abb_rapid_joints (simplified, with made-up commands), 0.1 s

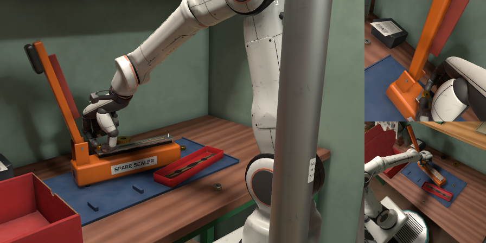R joints -8 6 117 -3 21 -9, 636 105 99, 3 0 -100, 99 16 3, 7, tips 25 46 154, 25 85 156, 9 64 89, -14 61 79, -31 60 72. Torso joints 459. Camera -309 541 507, 75 -59 -30, -62 -78 -1
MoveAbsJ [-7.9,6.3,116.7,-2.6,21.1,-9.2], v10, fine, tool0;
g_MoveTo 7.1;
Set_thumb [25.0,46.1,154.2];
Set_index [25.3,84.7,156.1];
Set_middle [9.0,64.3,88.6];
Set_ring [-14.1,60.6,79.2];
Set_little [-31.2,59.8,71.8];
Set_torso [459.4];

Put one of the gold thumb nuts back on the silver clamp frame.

MoveAbsJ [-8.9,6.2,116.9,-10.8,21.1,1.7], v400, fine, tool0;
g_MoveTo 0.0;
Set_thumb [25.7,51.7,152.4];
Set_index [26.5,80.2,154.7];
Set_middle [9.0,64.4,88.6];
Set_ring [-14.3,60.9,78.8];
Set_little [-30.4,59.4,72.3];
